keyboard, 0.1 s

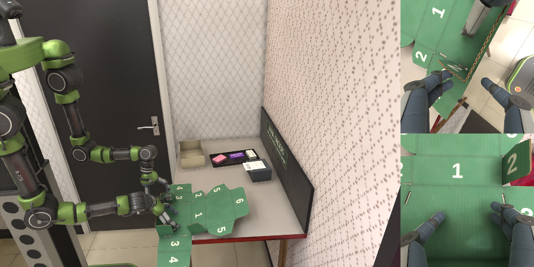R -176 915 937, 65 76 1, 10 -7 -99, 84, tips 0 -51 145, 12 50 147, -12 50 147. L -255 883 1077, 47 87 -13, -84 40 -38, 50, tips 0 34 145, 12 -33 146, -12 -33 146. Base. Camera 1797, -3 45 89, 100 6 0

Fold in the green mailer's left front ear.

R> z9 L> s2
